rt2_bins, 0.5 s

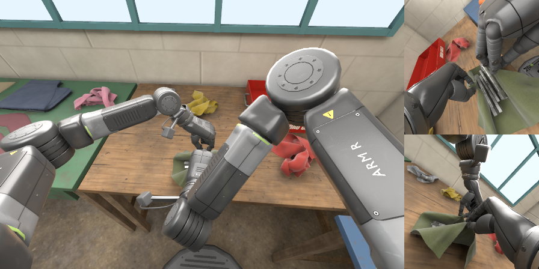R 365 29 933, 54 -7 -84, 83 -11 54, 0, tips 14 41 125, 21 51 126, 4 50 126, -13 47 121, -27 49 109. L 444 28 895, -5 0 -100, -3 100 0, 0, tips 13 -42 123, 16 -57 124, 7 -45 63, -10 -43 56, -22 -41 51. Base. Head 4 46. Camera 94 7 1377, 66 5 -75, 7 -100 0

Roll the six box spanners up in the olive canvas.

0 135 129 128 128 128 128 255 128 128 128 128 128 128 128 128 128 128 128 128 128 128 128 147 130 141 128 126 132 255 128 128 128 128 128 128 128 128 128 128 128 128 128 128 128 128 128 128 128 128
